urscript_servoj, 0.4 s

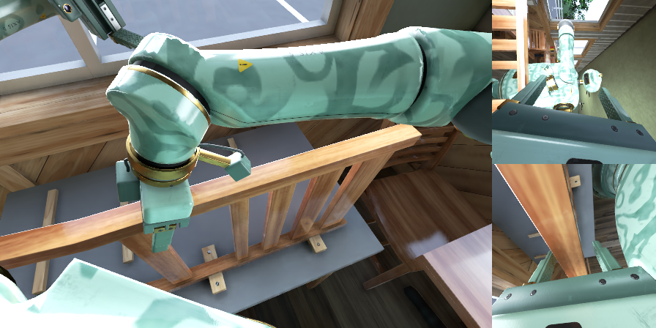R joints 100 -13 -89 101 -105 83 -38, 220 187 1089, -19 28 -94, -80 -60 -1, 70. L joints 90 65 -82 78 -41 128 127, 409 291 1288, -43 -90 11, -15 19 97, 100. Torso joints 380. Base. Head 17 53. Camera 122 22 1409, 57 18 -80, 29 -96 0
servoj([1.7478, -0.2182, -1.5510, 1.7666, -1.8349, 1.4455, -0.6615]) # right
rq_move(93) # right
servoj([1.5766, 1.1332, -1.4296, 1.3570, -0.7237, 2.2356, 2.2106]) # left
rq_move(23) # left
set_torso([0.380])
set_base([0.000, 0.000, 0.0000])
set_head([0.2981, 0.9263])

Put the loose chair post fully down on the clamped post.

servoj([1.7740, -0.1993, -1.5247, 1.7744, -1.8125, 1.4680, -0.6777]) # right
servoj([1.5770, 1.1331, -1.4296, 1.3576, -0.7230, 2.2344, 2.2116]) # left
set_base([0.000, 0.000, -0.0002])
